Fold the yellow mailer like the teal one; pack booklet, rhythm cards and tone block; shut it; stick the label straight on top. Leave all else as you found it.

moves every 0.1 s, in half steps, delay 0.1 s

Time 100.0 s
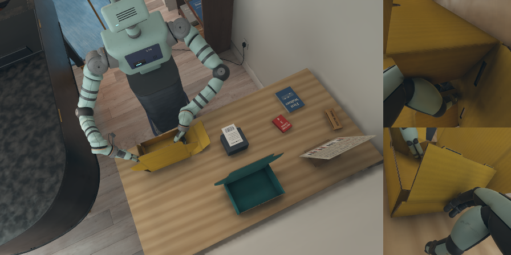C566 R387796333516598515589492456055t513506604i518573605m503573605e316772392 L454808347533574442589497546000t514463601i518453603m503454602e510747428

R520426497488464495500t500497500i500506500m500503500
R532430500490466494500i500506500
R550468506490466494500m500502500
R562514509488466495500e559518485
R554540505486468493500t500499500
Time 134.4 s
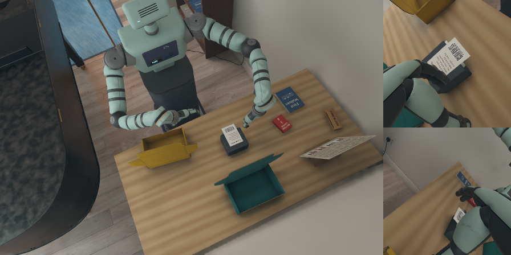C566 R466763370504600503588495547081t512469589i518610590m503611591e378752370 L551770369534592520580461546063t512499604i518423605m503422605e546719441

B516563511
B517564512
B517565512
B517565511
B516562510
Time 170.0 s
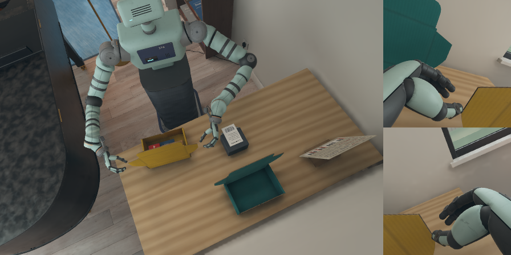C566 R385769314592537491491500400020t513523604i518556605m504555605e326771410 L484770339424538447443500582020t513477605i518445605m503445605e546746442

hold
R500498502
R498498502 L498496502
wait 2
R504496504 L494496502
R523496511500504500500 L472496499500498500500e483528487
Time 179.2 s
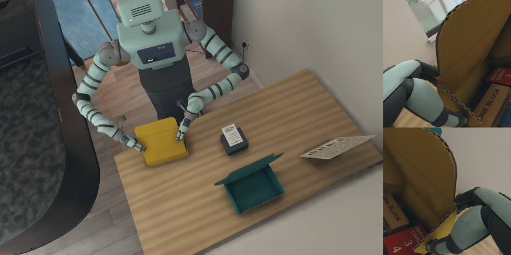C566 R402778342544590501562471428051t512508605i518572606m504571605e316758408 L453778355461590480519530594051t512492605i518428605m503429605e535748429

R497528514490498494500t502499500i500501500m500499500 L497526514488502501500i499500500m500499500
R495520512490490500500t500506500i500497500m500497500 L502520510492508496500
R496512506492482508500 L504510508496516490500
R496506502491480512500 L506504504497520488500
R494506504491478512500m500497500 L506504506497522486500m500499500
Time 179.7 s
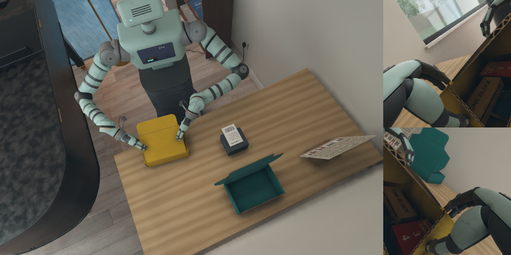C566 R401784345546589496567463435050t513509605i518572606m504571605e315763413 L452784358462589475527537589055t514495604i517427605m503428605e536753433

R492510506489474514500t500500499i500498500m500498500 L508508508497526482500t499499501
R490512506485472515500t500497500i500499500m500499500 L506510510495530482500i500502500m500501500
R492514508485474511500t500495500i500500499m500501500 L504514510493526484500m500501500
R494518510488478507500i500499500 L502518510493522488500t499499500i500501500m500500501
R496520510488482507500 L500520510493520488500t499495500i500503500m500501500
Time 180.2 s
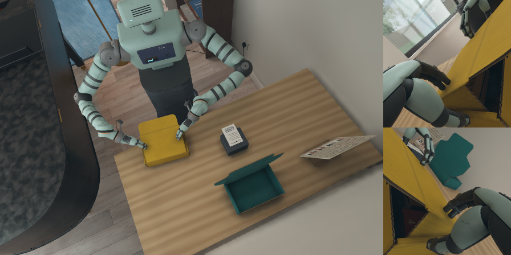C566 R399787346536593495584465458050t513510605i518573605m503571605e316762411 L454788360470593479553535577054t514494605i517427605m503428605e539743430

R498518508490482510500i500498500m500499500 L500518510495518488500t500491500i500505501m500502500
R498516508492484508500m500498500 L500516508496514490500t500491499i500506500m500504499
R500512504494490506500i500498500 L502512504498510492500t500502500i501500500m500502500
R500506504m500498500 L500506504
R500498502500498502500 L500500504500502498500
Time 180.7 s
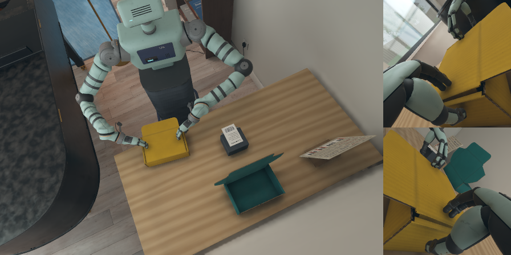C566 R398793347531595492591468474052t513507605i518571605m503572605e317764411 L454793361476595478567532567043t513486604i517431605m503429605e538739427

R500498502i500501500 L500498504500500498500i500499500
Rm500498500
hold
Lm501501500
R500494502502504500500t500497500i500504500m501502501 L500496502502498502500t500502500i500499500m501499500
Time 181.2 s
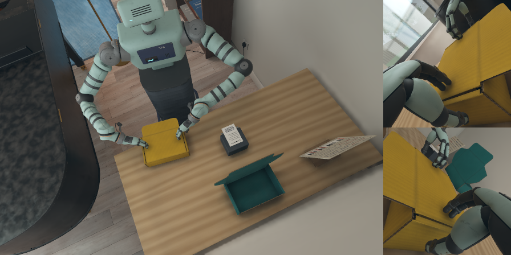C566 R398793347531595492592468475052t513507605i518571605m503572605e317763411 L454793362477595478568531566050t513492605i518429605m503429605e538738427

R496480500508514494500t500491500i500509500m501508501 L502482502504488508500
R492464500515524489500t500500499i500499500m500501500 L506466504507478516500t500501500
R494460500517528487500t500502500i500497500 L506462504507474518500
R498462496515530487500m500496499 L504464502507472518500m500501500
R502468494515532487500t500502500m500498500 L502470498507470518500
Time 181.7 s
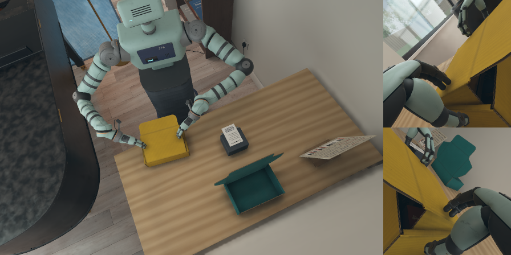C566 R397786346537593496582465455055t513506605i518573605m503573605e314761412 L455787362470593479552535578053t513493605i518428605m504428605e540742431

R504472492517532487500 L500474498507470518500
R506474490517530487500m500499500e502500500 L496472502507470518500
R508474490514526491500 L494468506507474518500t500498500i500503500m499503500
R513472489516512507500 L487456515507492512500t500492500i500509500m499508500
R515472487517496523500 L479446527510512506500t500489500i500512500m500512500
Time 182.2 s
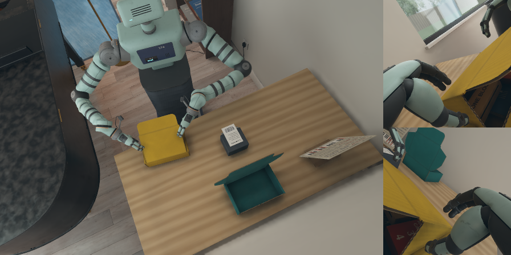C566 R398779344545590499564467430052t513507605i518572605m504572605e312759413 L454779362460589477524534591050t513492605i518429605m504430605e539750435

R515472483517490531500 L472436537510526502500t500489500i500512500m500512500e513424477
R517474483517488531500t500497500i500503500m500503500 L470430545512532503500t500490500i500505500m500505500
R519478483517488531500t500491500i500508500m500509500 L468426549512534503500t500497500i500505500m500505500
R525484483516488533500t500486500i500514500m500514500 L464428548512534503500t500496500
R531494481516488533500t500485499i500514499m500515500 L460440544512534501500t500497499i500503500
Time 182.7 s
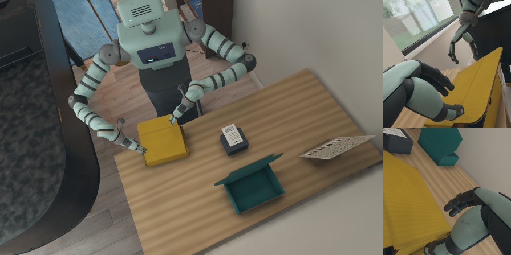C566 R402774339517597517575499434062t513502605i518577606m504577605e321745396 L445761373455589497546526585025t513480605i518442605m503442605e542732430

R535502480517488531500 L458456538512534501500t501487497i499509498m500505499
R539508478517488531500 L453478528514534503500t500496499i500503499m500501499
R539512478517488531500 L447494522514534503500t500501500i500499500m500499500
R539512480517488531500 L445504519512534503500t499505501m500498500
R539510482515490531500 L443508519512534503500m500499501
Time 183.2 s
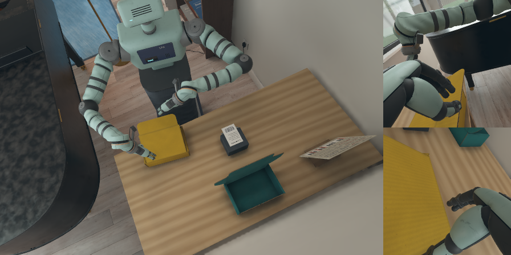C566 R411777333485593534578532446081t513490603i518589604m503589605e343737380 L432754382457587522571517569016t513474604i518446605m503445605e535723421

R539510482515490531500 L443510517512534503500
R537510482515488531500 L443514513510532500500
R531508485511490525500 L452518506506518500500
R522506493507494516500 L464518500
R510502500504496510500 L482512499500500500500
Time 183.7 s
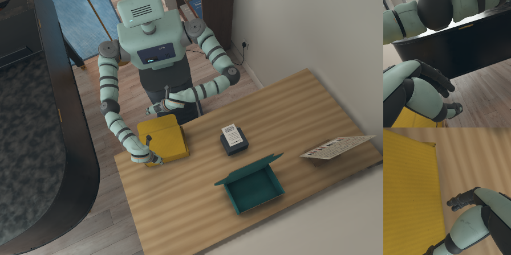C566 R420779328459580544570559460081t513490603i518589604m503589605e375730375 L418759385464584540585513550020t513477604i518444605m503444606e521730411

L494502502
hold
hold
R498498504
hold
